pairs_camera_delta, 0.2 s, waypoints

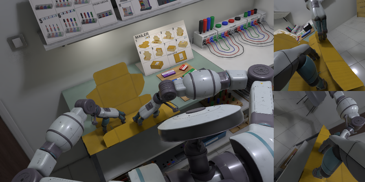R 60 159 1387, 2 46 89, -91 37 -17, 72, tips 21 11 153, 30 104 154, 6 104 154. L -132 209 1420, 10 75 66, -85 41 -34, 96, tips 21 -2 154, 29 -116 155, 4 -122 154. Base. Camera 1879, -11 -76 -64

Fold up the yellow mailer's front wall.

R: position x=+0 y=+0 z=+5 rotation rx=+0.1 ry=+0.6 rz=+0.2 grip=-1 thumb thumb_x=+0 thumb_y=-1 thumb_z=+0 index index_x=+0 index_y=+0 index_z=+0 middle middle_x=-1 middle_y=+0 middle_z=+1 | L: position x=+0 y=+9 z=+6 rotation rx=-1.1 ry=+0.1 rz=+1.0 grip=-1 thumb thumb_x=+0 thumb_y=+1 thumb_z=+0 index index_x=+0 index_y=+0 index_z=+0 middle middle_x=+2 middle_y=+2 middle_z=+1 | base forward=+0 left=+0 turn_left=+0.0
